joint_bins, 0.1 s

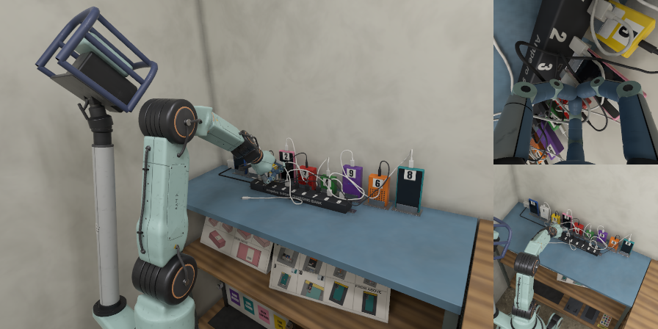R joints -12 -4 113 -42 16 46, 560 73 85, 72 0 -70, 70 1 72, 1, tips 0 -7 131, 9 4 133, -8 4 133. Torso joints 69. Base. Camera -294 -567 527, 69 64 -34, 65 -75 -11

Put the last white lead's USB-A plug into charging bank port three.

127 129 127 122 129 133 0 128 128 128 128 128 128 128 128 128 128 128 128 128
